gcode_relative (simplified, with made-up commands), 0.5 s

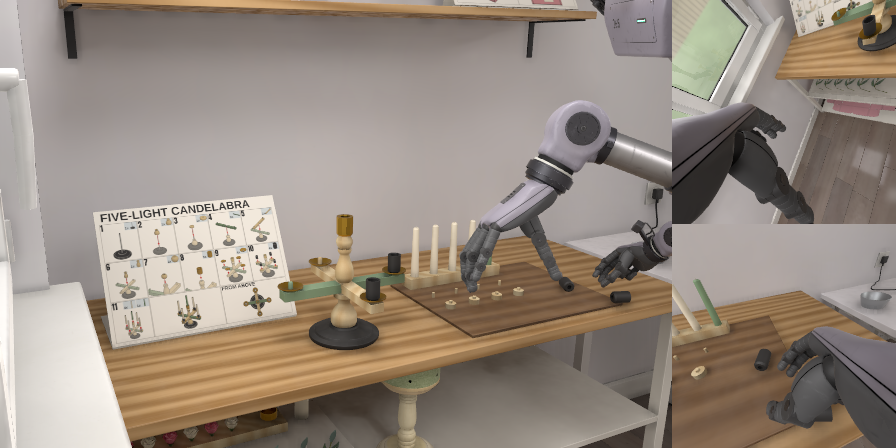R -47 -359 68, 63 -3 -78, -10 -99 -4, 43, tips 14 18 124, 23 76 126, 5 76 125, -11 40 66, -27 37 59. L 317 326 304, -15 17 -97, -99 4 16, 96, tips 15 12 123, 26 -105 124, 5 -106 125, -16 -106 122, -40 -102 103. Base. Camera 509 1230 618, 7 -96 -26, -100 -7 0

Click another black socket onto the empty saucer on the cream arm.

T1 G91 G1 X-44.4 Y5.6 Z-2.2 A-2.0 B6.1 C13.0 S43.2
